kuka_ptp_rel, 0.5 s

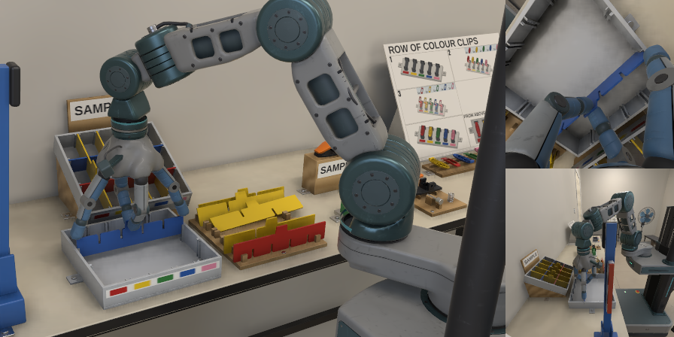R joints -31 -10 26 93 0 61 42, 513 362 71, -1 0 -100, 100 -1 -1, 0, tips 0 -7 157, 98 0 156, 0 9 157, -98 0 156. Torso joints 510. Camera -513 776 636, 78 -50 -39, -52 -85 5

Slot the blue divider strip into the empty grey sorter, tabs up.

PTP_REL {A1 0.08, A2 -0.11, A3 1.29, A4 1.31, A5 -0.01, A6 -2.60, A7 0.03}
